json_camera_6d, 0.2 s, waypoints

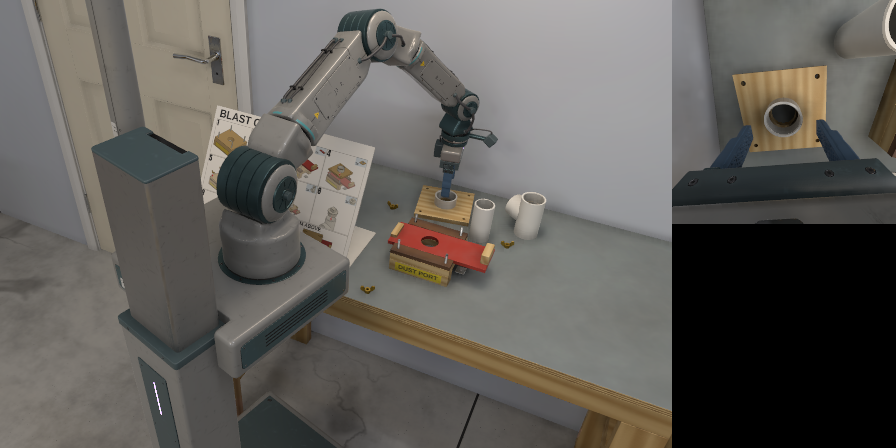R 288 -106 1614, -2 80 60, -28 57 -77, 80. Base. Camera 944, 2 -80 -59
{"arm": {"position": [0.288, -0.106, 1.614], "rotation": [0.958, 0.185, -0.217, -0.285, 0.567, -0.773], "gripper": 0.080}, "base": [0.000, 0.000, 0.000]}

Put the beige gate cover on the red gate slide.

{"arm": {"position": [0.288, -0.106, 1.614], "rotation": [0.957, 0.192, -0.219, -0.290, 0.570, -0.769], "gripper": 0.080}, "base": [0.000, 0.000, 0.001]}
